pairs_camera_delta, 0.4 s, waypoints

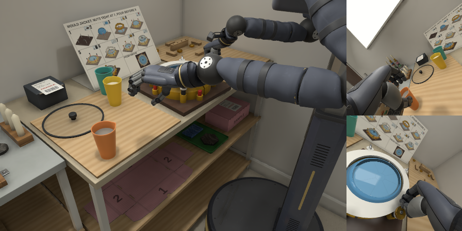R 157 -206 1178, 0 83 56, -55 -47 69, 0, tips 16 50 120, 20 55 126, 6 44 123, -10 43 56, -22 42 50. L -77 -58 790, -46 61 64, 81 59 2, 44, tips 15 -18 124, 21 -76 125, 4 -77 125, -12 -77 121, -27 -78 109. Base. Camera 1396, -1 -83 -56

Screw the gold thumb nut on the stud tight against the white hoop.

R: position x=-2 y=+0 z=-4 rotation rx=-0.3 ry=-0.5 rz=-0.6 grip=+1 thumb thumb_x=-2 thumb_y=-17 thumb_z=+3 index index_x=+4 index_y=+6 index_z=+0 middle middle_x=+0 middle_y=+16 middle_z=+3 ring ring_x=+0 ring_y=-3 ring_z=+4 little little_x=+1 little_y=-2 little_z=+6 | L: position x=+0 y=+0 z=+0 grip=+1 thumb thumb_x=+0 thumb_y=+0 thumb_z=+0 index index_x=+0 index_y=+0 index_z=+0 middle middle_x=+0 middle_y=+0 middle_z=+0 ring ring_x=+0 ring_y=+0 ring_z=+0 little little_x=+0 little_y=+0 little_z=+0 | base forward=+0 left=+0 turn_left=+0.0
